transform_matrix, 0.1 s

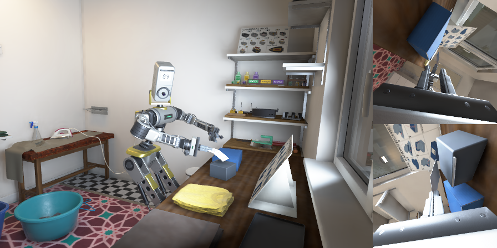R 485 -151 138, 93 32 -16, -18 4 -98, 0. L 408 209 125, 50 -84 -19, 34 -1 94, 25. Base. Camera 927 -1464 507, -41 90 -16, 91 42 3
right matrix: 0.309 -0.180 0.934 0.485 -0.947 0.036 0.320 -0.151 -0.091 -0.983 -0.159 0.138; gripper: 0.000
left matrix: 0.797 0.338 0.501 0.408 0.535 -0.009 -0.845 0.209 -0.281 0.941 -0.188 0.125; gripper: 0.025
base: 0.000 0.000 0.000

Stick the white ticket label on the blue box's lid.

right matrix: 0.342 -0.181 0.922 0.487 -0.935 0.030 0.352 -0.134 -0.091 -0.983 -0.159 0.141
left matrix: 0.777 0.370 0.508 0.438 0.554 -0.021 -0.832 0.211 -0.298 0.929 -0.221 0.124; gripper: 0.000
